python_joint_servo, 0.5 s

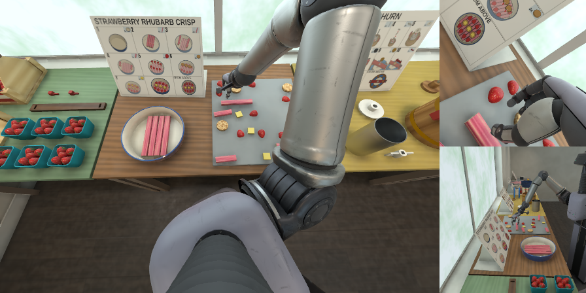R joints 142 21 -8 112 -1 10 -12, 519 -260 74, 3 7 -100, 99 -16 2, 19, tips 13 17 105, 13 62 106, 5 36 62, -8 34 55. Torso joints 712. Base. Head -26 67. Camera 103 -27 580, 35 -17 -92, -44 -90 0
arm.servo_j([2.478, 0.372, -0.131, 1.956, -0.017, 0.177, -0.204])
arm.gripper.move(0.019)
arm.move_thumb(0.013, 0.017, 0.105)
arm.move_index(0.013, 0.062, 0.106)
arm.move_middle(0.005, 0.036, 0.062)
arm.move_ring(-0.008, 0.034, 0.055)
torso.move(0.712)
base.move(0.000, 0.000, 0.000)
head.move(-0.454, 1.169)

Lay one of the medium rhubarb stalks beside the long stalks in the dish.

arm.servo_j([2.447, 0.261, -0.256, 2.040, 0.122, 0.283, -0.124])
arm.move_middle(0.006, 0.036, 0.062)
head.move(-0.454, 1.167)
